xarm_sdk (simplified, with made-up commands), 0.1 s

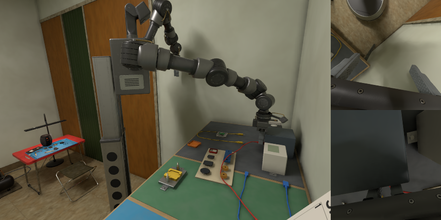R 688 -271 904, 0 1 -100, -60 -80 -1, 16. L 352 354 1241, 0 0 -100, 0 100 0, 110. Base. Camera 139 -1019 1284, 8 97 -23, 99 -9 -4
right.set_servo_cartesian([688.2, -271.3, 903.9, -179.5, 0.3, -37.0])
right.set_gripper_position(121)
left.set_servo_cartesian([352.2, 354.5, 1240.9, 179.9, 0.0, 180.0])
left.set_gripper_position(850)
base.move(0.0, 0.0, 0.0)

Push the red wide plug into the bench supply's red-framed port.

right.set_servo_cartesian([688.2, -270.5, 904.6, -179.5, 0.1, -37.1])
right.set_gripper_position(237)
left.set_servo_cartesian([351.5, 355.2, 1240.6, 180.0, 0.0, 180.0])
base.move(-0.2, 0.0, 0.0)
